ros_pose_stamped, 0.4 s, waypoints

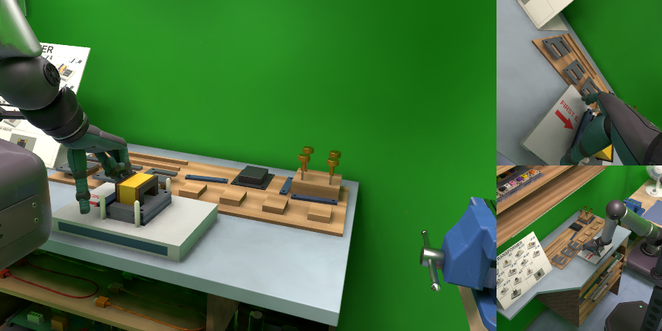R 436 94 53, 1 -24 -97, 99 13 -2, 96, tips 15 -12 123, 22 117 119, 4 117 123, -10 40 66, -21 39 59. Base. Camera -103 -341 361, 89 29 -34, 33 -94 6
pose: {position: {x: 0.4359, y: 0.0936, z: 0.0534}, orientation: {x: 0.655, y: 0.746, z: -0.085, w: 0.083}}
gripper: {position: 0.0960}
thumb: {thumb_x: 0.0147, thumb_y: -0.0120, thumb_z: 0.1231}
index: {index_x: 0.0223, index_y: 0.1166, index_z: 0.1193}
middle: {middle_x: 0.0041, middle_y: 0.1171, middle_z: 0.1235}
ring: {ring_x: -0.0098, ring_y: 0.0404, ring_z: 0.0657}
little: {little_x: -0.0214, little_y: 0.0394, little_z: 0.0595}
base: {forward: 0.0000, left: 0.0000, turn_left: 0.000}

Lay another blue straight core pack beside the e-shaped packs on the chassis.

pose: {position: {x: 0.4357, y: 0.0971, z: 0.0533}, orientation: {x: 0.647, y: 0.758, z: -0.058, w: 0.058}}
thumb: {thumb_x: 0.0147, thumb_y: -0.0120, thumb_z: 0.1232}
index: {index_x: 0.0224, index_y: 0.1202, index_z: 0.1171}
middle: {middle_x: 0.0041, middle_y: 0.1172, middle_z: 0.1234}
little: {little_x: -0.0212, little_y: 0.0394, little_z: 0.0596}
base: {forward: 0.0002, left: 0.0000, turn_left: 0.000}
